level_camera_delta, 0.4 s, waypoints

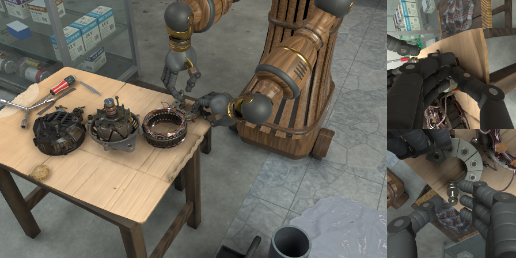R -48 682 916, 0 100 0, -88 0 -47, 22, tips 0 -21 145, 23 19 147, 0 19 147, -23 18 147. L 14 716 857, -55 54 64, 34 84 -42, 0, tips 0 7 144, 23 -4 146, 0 -8 147, -23 -8 147. Camera 1242, -1 68 74, 100 2 0

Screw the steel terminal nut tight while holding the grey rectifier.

R499500501500408500501t500499500i500500499m500501499r500499499 L501500500501500498500t500498499i500500501m500504498r500503499
